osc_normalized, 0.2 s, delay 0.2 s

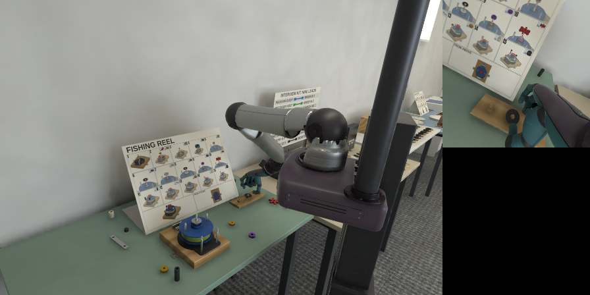R 370 -350 43, 11 27 -96, 93 -38 0, 29, tips 16 16 107, 16 77 108, 6 44 74, -10 40 66, -22 39 60. Base. Camera 17 857 732, 36 -86 -35, -91 -41 6

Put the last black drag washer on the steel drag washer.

[0.005, 0.004, -0.023, 0.000, 0.000, 0.000, 0.41, 0.000, 0.000, 0.000, 0.000, 0.000, 0.000, 0.000, 0.000, 0.000, 0.000, 0.000, 0.000, 0.000, 0.000, 0.000, 0.000, 0.000, 0.000]
